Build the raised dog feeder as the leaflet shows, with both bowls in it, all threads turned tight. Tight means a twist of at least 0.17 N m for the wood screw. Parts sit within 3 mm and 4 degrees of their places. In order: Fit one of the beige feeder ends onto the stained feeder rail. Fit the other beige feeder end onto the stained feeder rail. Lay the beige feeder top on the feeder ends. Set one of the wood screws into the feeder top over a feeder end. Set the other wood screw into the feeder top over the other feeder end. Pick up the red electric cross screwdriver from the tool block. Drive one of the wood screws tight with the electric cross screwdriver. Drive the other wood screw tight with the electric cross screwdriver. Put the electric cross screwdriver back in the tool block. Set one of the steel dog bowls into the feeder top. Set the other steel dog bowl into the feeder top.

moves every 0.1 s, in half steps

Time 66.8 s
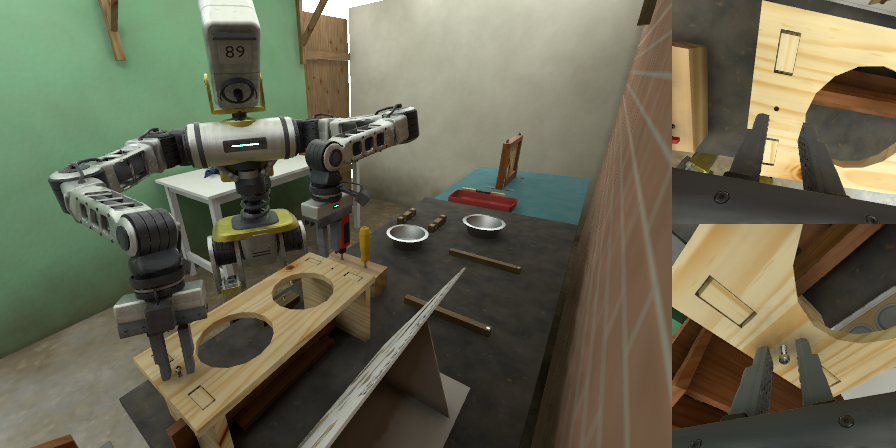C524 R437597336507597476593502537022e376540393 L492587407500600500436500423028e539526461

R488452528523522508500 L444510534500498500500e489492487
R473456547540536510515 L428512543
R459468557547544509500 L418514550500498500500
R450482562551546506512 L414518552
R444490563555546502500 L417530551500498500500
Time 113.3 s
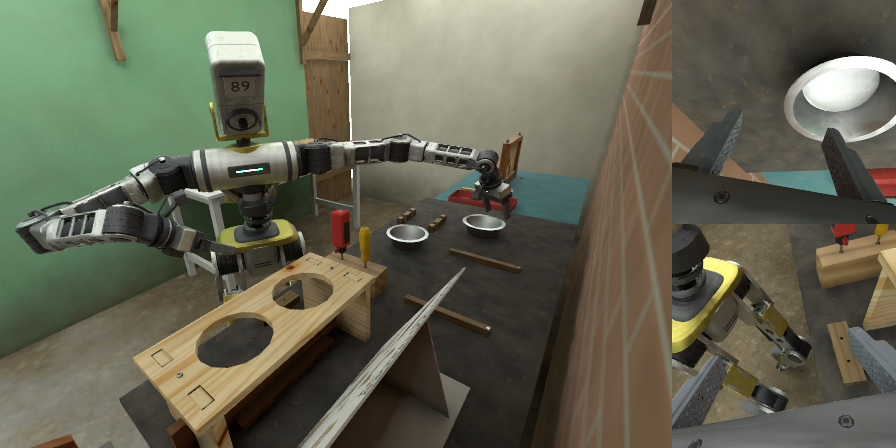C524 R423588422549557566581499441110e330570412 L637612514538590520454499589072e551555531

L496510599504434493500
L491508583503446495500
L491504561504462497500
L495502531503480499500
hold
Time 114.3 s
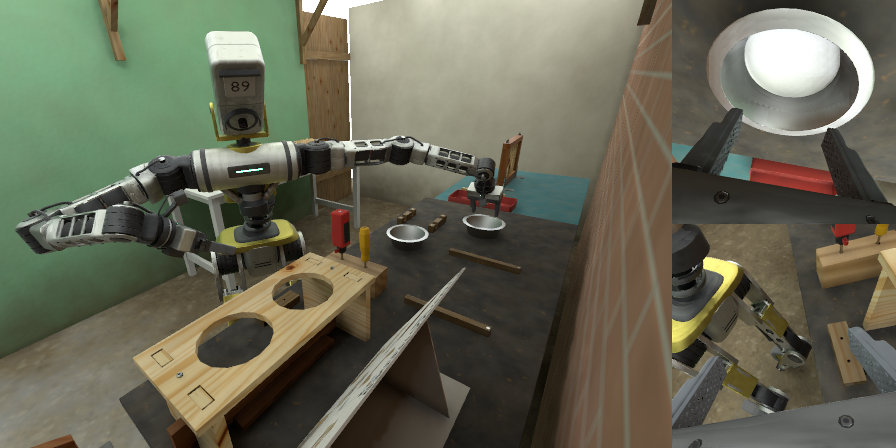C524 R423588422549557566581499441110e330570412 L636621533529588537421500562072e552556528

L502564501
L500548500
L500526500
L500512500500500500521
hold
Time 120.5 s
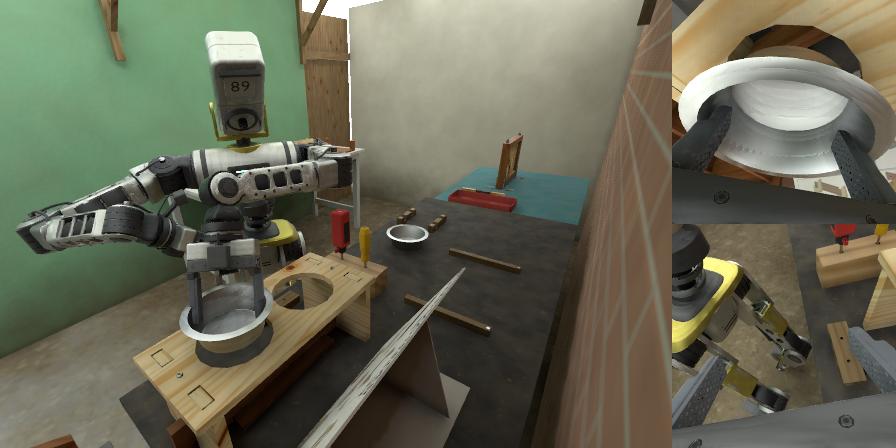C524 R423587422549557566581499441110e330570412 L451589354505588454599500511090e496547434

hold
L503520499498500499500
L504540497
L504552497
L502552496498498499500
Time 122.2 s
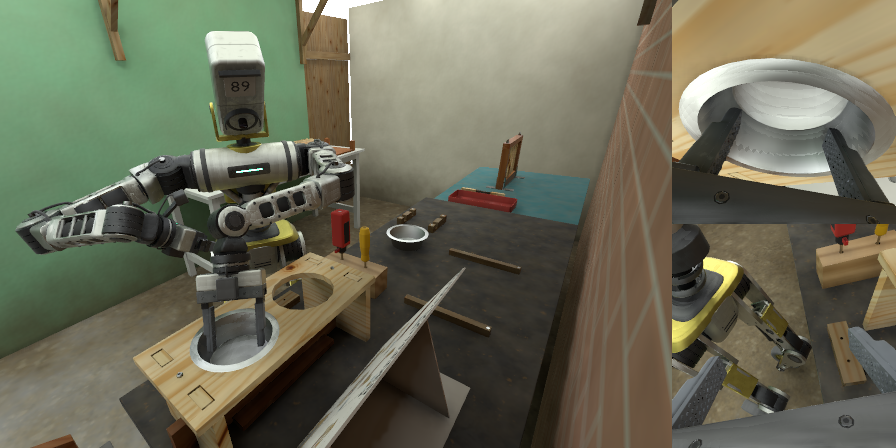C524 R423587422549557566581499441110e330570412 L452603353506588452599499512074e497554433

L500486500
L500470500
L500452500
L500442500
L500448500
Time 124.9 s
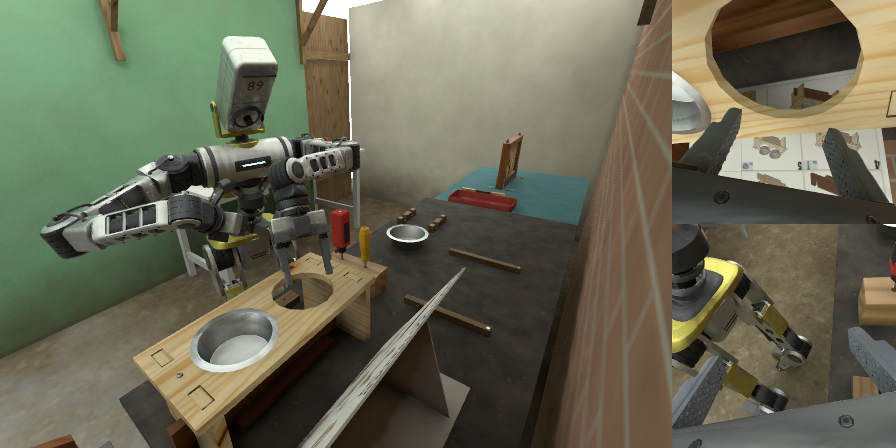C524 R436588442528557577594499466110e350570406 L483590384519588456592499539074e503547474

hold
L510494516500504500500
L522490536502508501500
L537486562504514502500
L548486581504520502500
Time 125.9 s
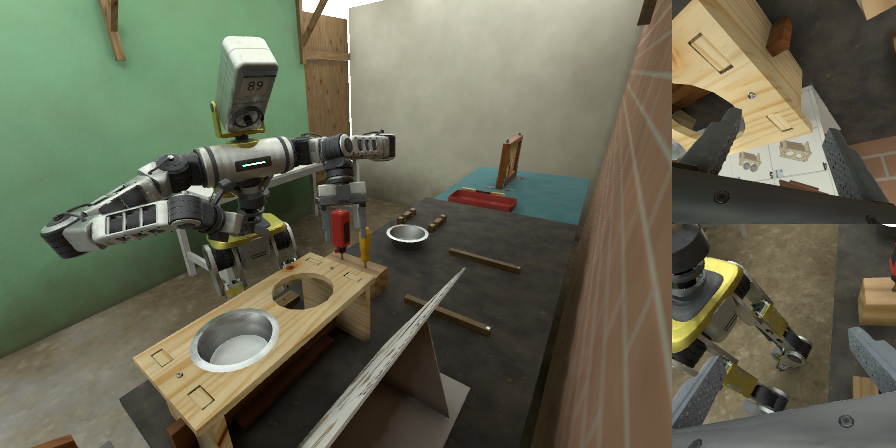C524 R436588442528557577594499466110e350570406 L503584420505590457599499511074e532547503

L557492598508524502500
L557490598506524501500
L557492598506524501500
L559496599507524499500
L557502598507524499500
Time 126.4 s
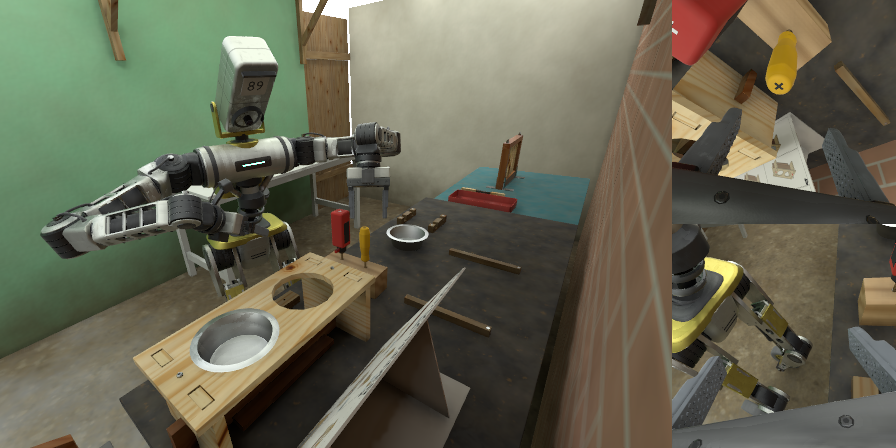C524 R436588442528557577594499466110e350570406 L519582446496592462599499489074e541550530

L557518595507524499500
L556532592507522499500
L554542591504522500500
L552546590504522500500
L553548589505522498500
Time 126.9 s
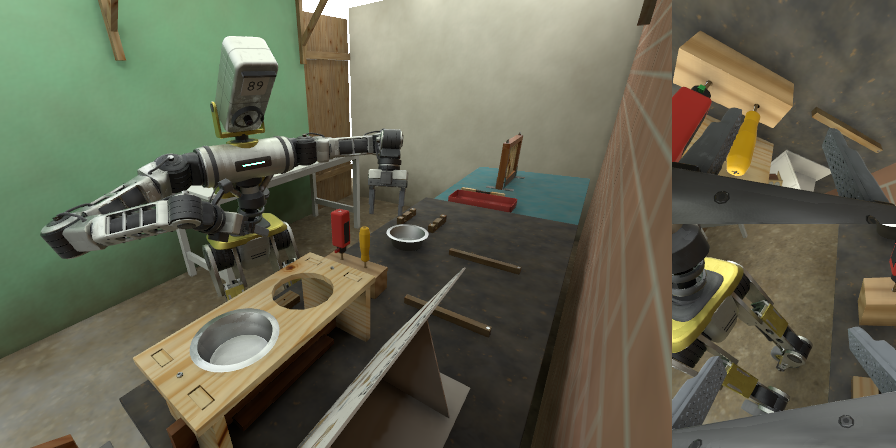C524 R436587442528557577594499466110e350570406 L533592471489594468595500468074e540554557

L552550586505522498500
L553550589505522498500
L553550589505522498500
L553548589506522497500
L553548589505520496500
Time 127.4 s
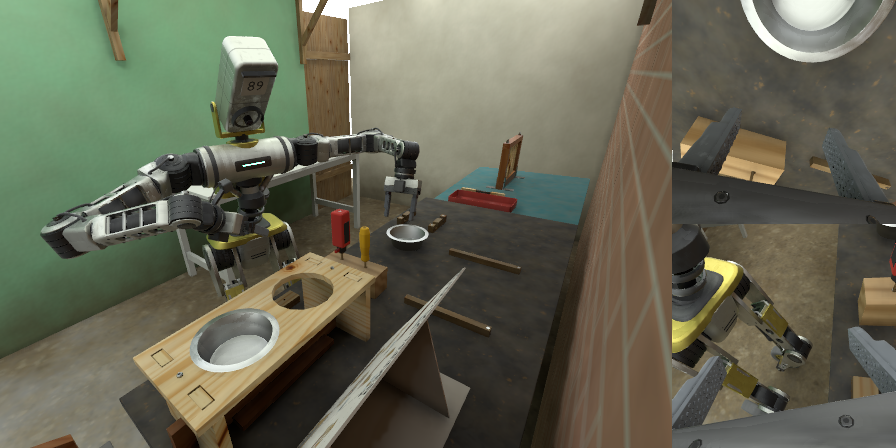C524 R436588442528557577594499466110e350570406 L547605494485596475587500450074e532555575

L552548586504520497500
L548546581504520497500
L539536563504516497500
L526524545504512497500
L513512523
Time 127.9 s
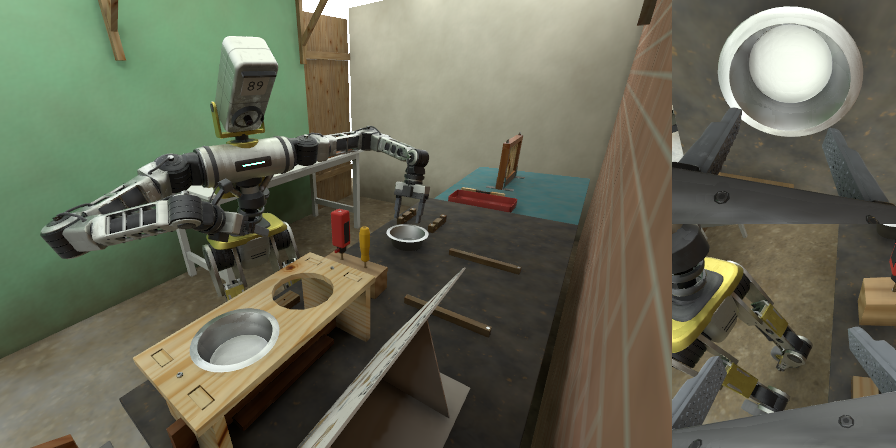C524 R436588442528557577594499466110e350570406 L557615512484597480579500438074e527553583

L505504507
hold
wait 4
L499498497
hold
hold
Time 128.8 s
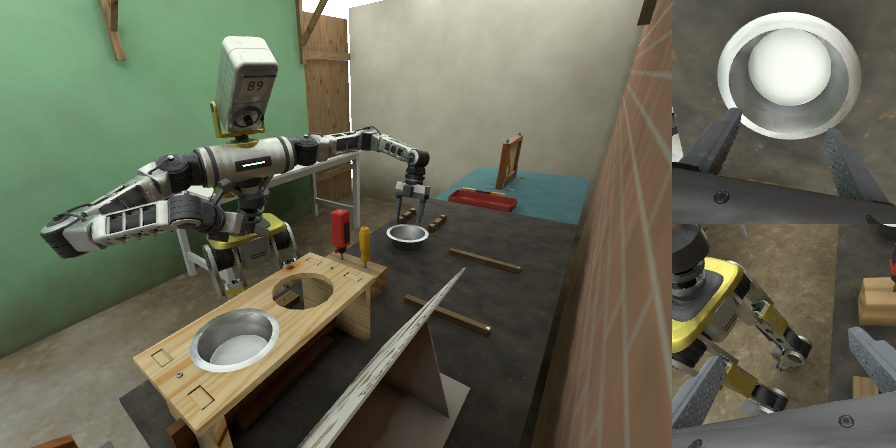C524 R436588442528557577594499466110e350570406 L557615511484597480579500438074e527553583

hold
L502518501
L502538501
L501560503
L501570503
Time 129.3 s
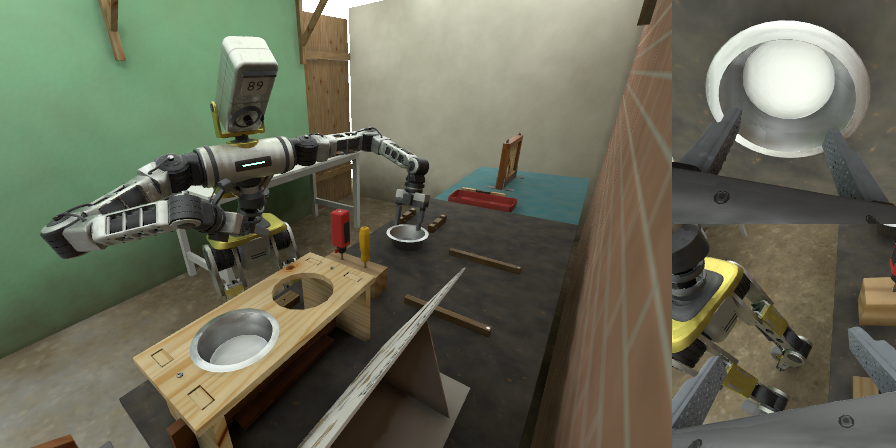C524 R436588442528557577594499466110e350570406 L557622512484597480579500438074e528554582

L501564503
L500546500
L500526500
L500512500500500500518
hold
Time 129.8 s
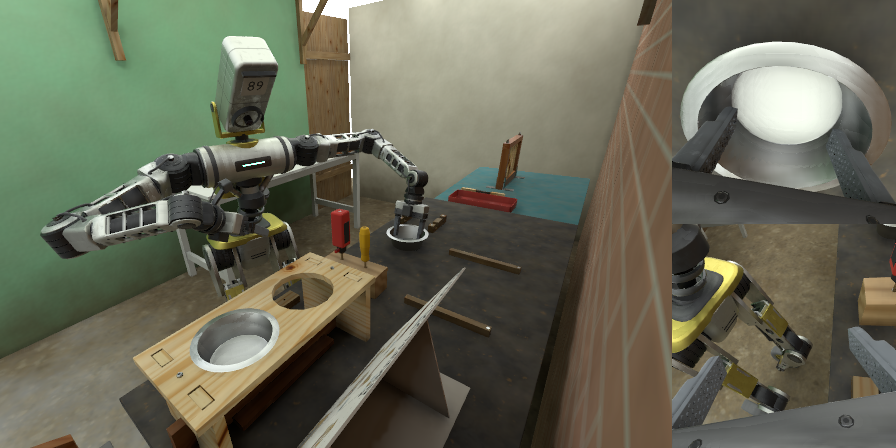C524 R436588442528557577594499466110e350570406 L558633512484597480579500438089e529555580

hold
hold
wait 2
L499480497
L499460488
L500440466498496499500
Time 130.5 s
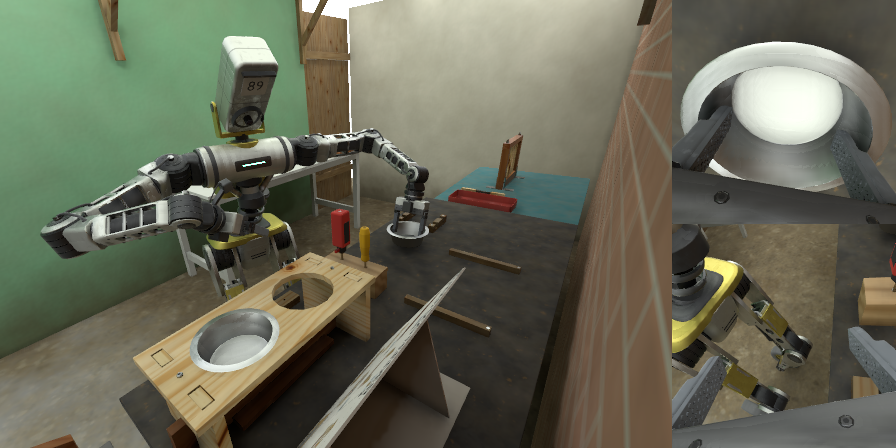C524 R436588442528557577594499466110e350570406 L557629511484597480579500438089e529555580

L499432441500492500500
L495438419500490500500
L491448405500488500500
L487454399500486500500
L486454400500486500500
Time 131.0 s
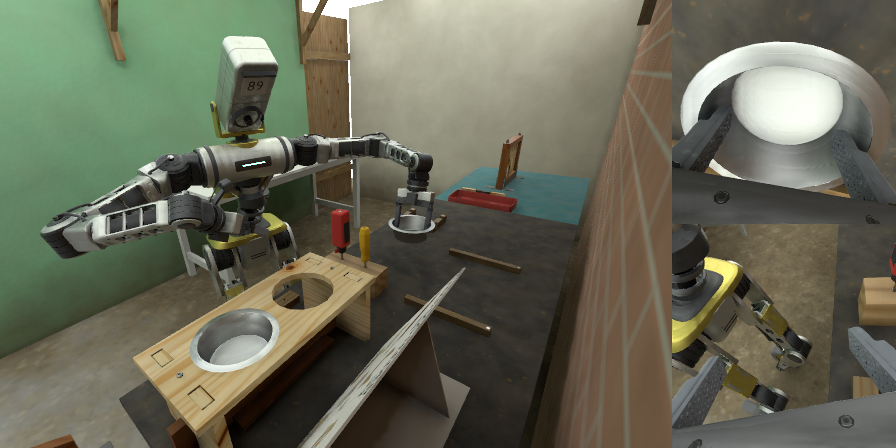C524 R436588442528557577594499466110e350570406 L556614489486597478584500446089e536558568

L482452400500486500500
L479450401500486500500
L474450403498486499500e518490417
L470452406498486499500
L467450408500484500500
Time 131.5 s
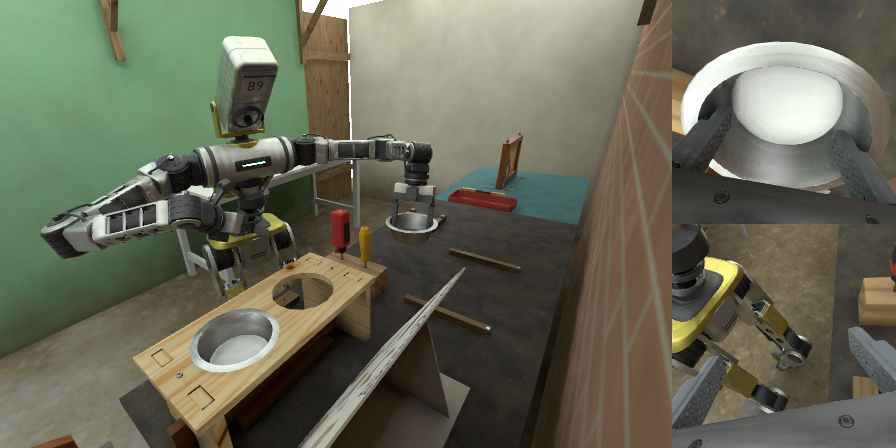C524 R436588442528557577594499466110e350570406 L549599461490597477591500459089e541557546

L464450409499484502500
L460452409500486500500
L454456411498486499500
L448466410498484499500
L442476411500484500500
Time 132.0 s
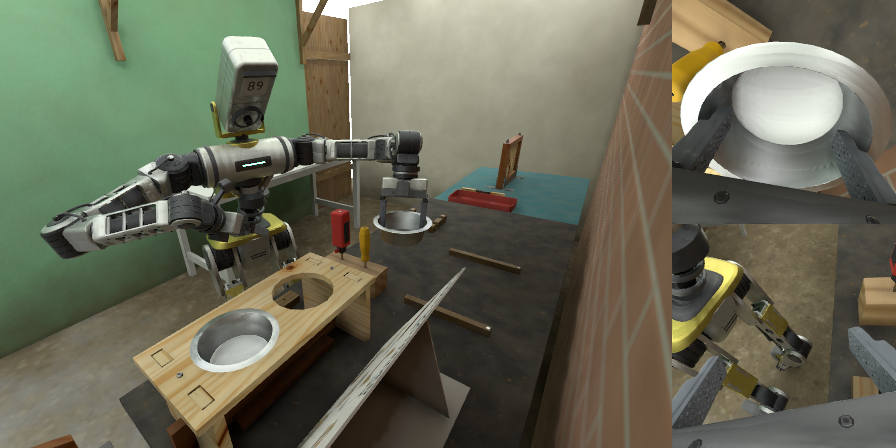C524 R436588442528557577594499466110e350570406 L537588436493597475596500473089e540553523

L437484413500484500500
L432488415498482499500
L427490419498482499500
L424488422500484500500
L420488424500484500500
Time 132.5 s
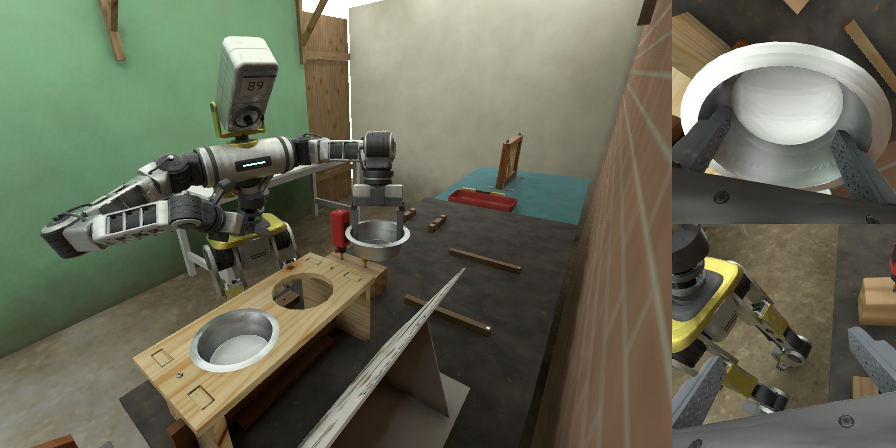C524 R436588442528557577594499466110e350570406 L518585414497597475599500488089e531550500

L417490430500484500500
L414492435498484499500
L411492438497486501500
L407492440497486501500
L407492445500486500500
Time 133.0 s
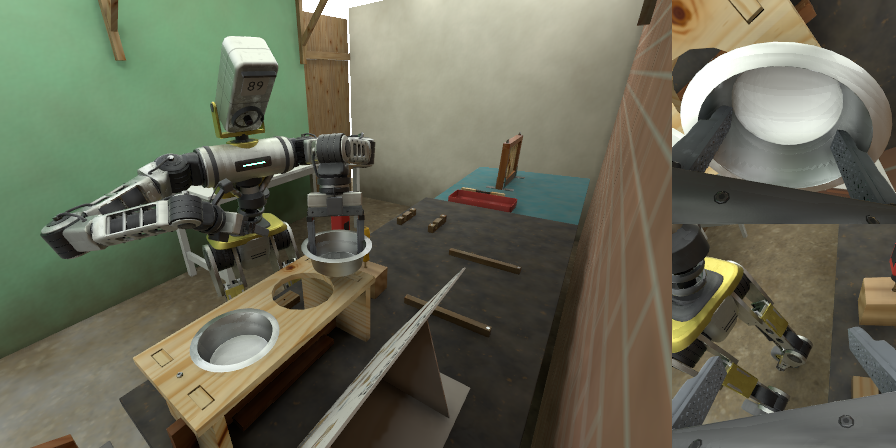C524 R436588442528557577594499466110e350570406 L494583397500597474600501503089e514546481

L409500450500486500500
L415512456500486500500
L439524470498490499500
L465530484
L488522494
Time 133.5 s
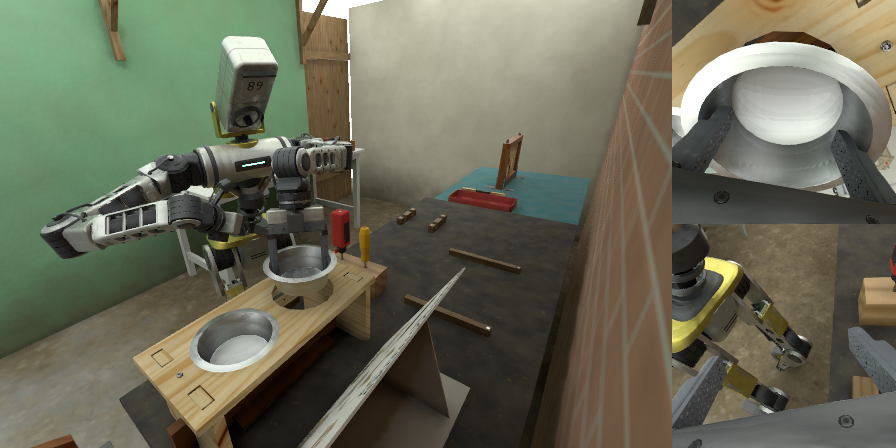C524 R436588442528557577594499466110e350570406 L478588389503597474599500511089e497546471

L496508498500500500500
hold
hold
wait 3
L502498501
hold
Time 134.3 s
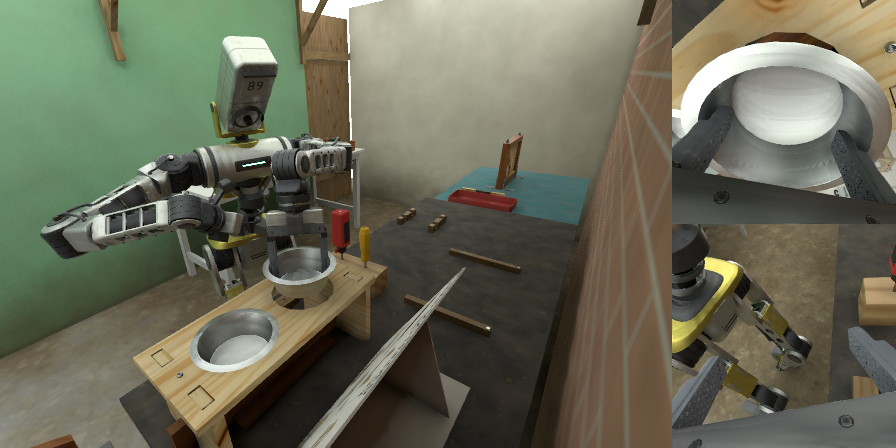C524 R436588442528557577594499466110e350570406 L478588388503596474599500511089e497547471

hold
hold
L500512500
L500528500
L499544497
L499550497
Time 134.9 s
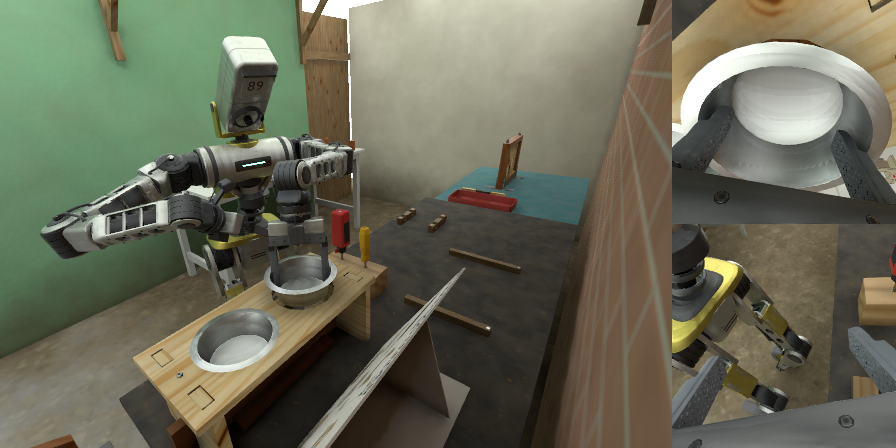C524 R436588442528557577594499466110e350570406 L478595388503597474599500511089e498549471

L499546497500498500500
L500536500
L500526500
L500522500
L500512500
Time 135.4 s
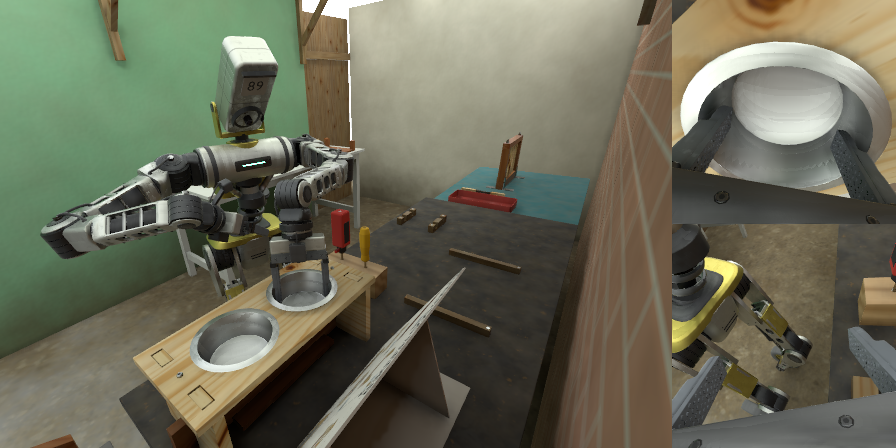C524 R436588442528557577594499466110e350570406 L478603388503597474599500512089e498554471

L500504500
hold
hold
L500498500500500500490
L500498500500500500490
L500498500500500500490
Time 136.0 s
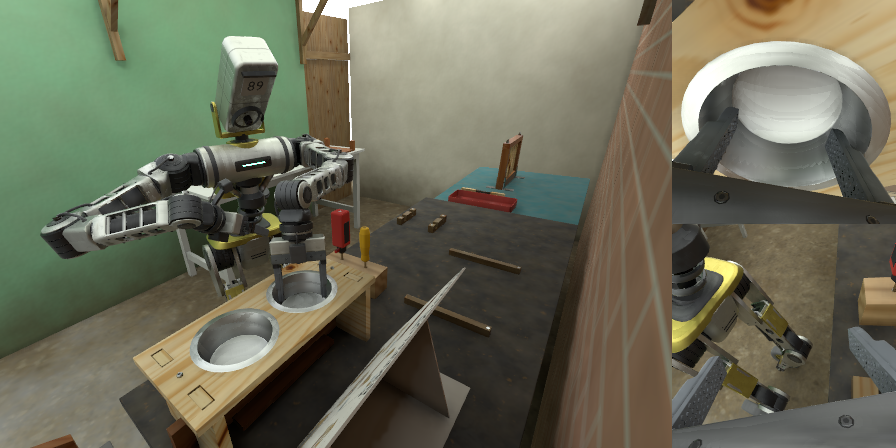C524 R436588442528557577594499466110e350570406 L478604388503597474599500512079e498555471

L500500500500500500495
hold
L500486500
L500466500
L503438504
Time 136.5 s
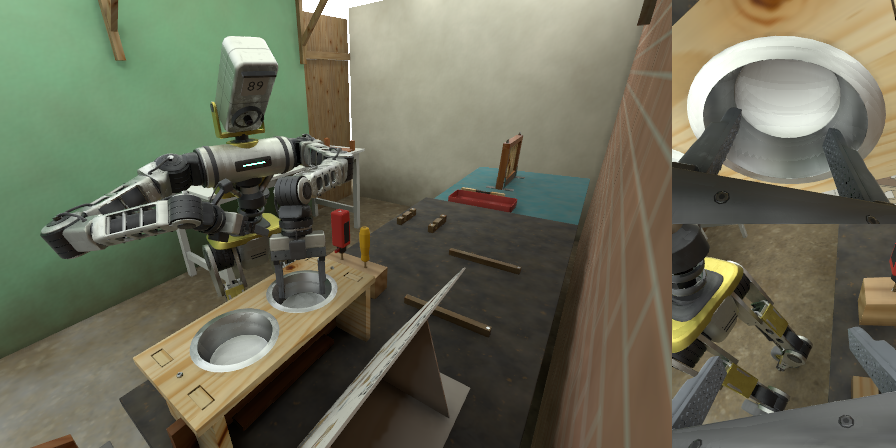C524 R436588442528557577594499466110e350570406 L478600388503596474599500512074e498553471

L503418511502500501511
L514418534
L523436564500500500516
L533458587
L537476598500500500509
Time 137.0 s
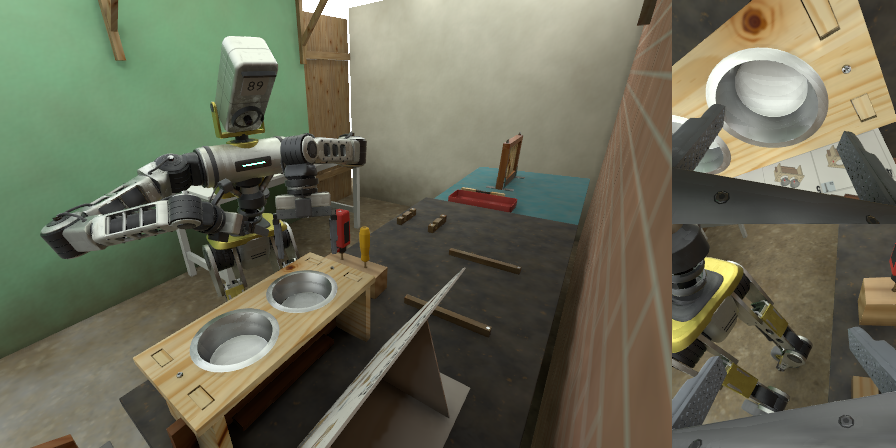C524 R436588442528557577594499466110e350570406 L482582400503596474599500512101e510544479

L537484598
L534486595502500501500
L527490577
L521494556
L511498531
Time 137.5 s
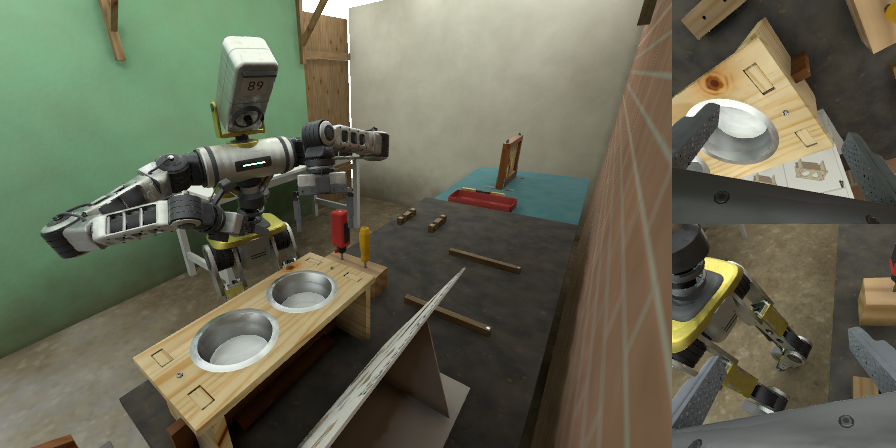C524 R436587442528557577594499466110e350570406 L490579422503596473599500512110e526544495

hold
L501502503
hold
hold
L500500500
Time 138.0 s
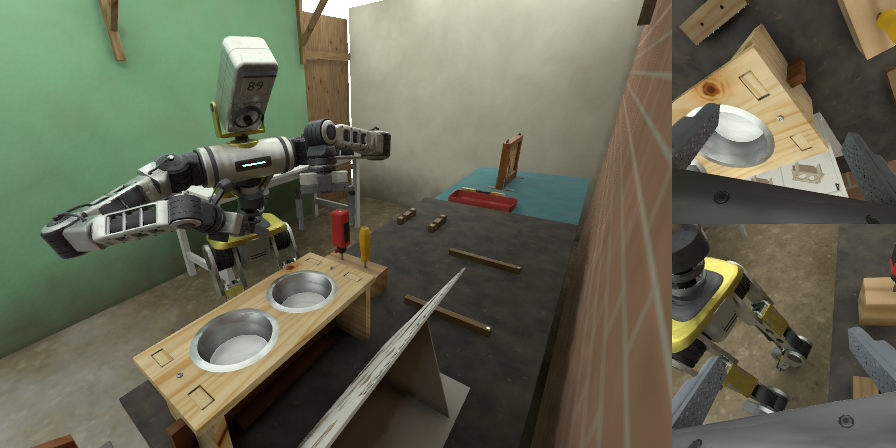C524 R436588442528557577594499466110e350570406 L491579423503597474599500512110e527544496

hold
hold
hold
hold
hold
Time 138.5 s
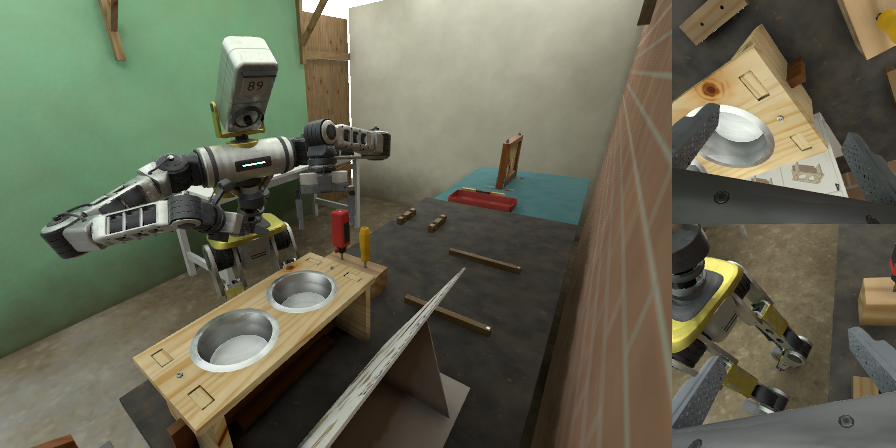C524 R436588442528557577594499466110e350570406 L491579423503597474599500512110e527544496

done
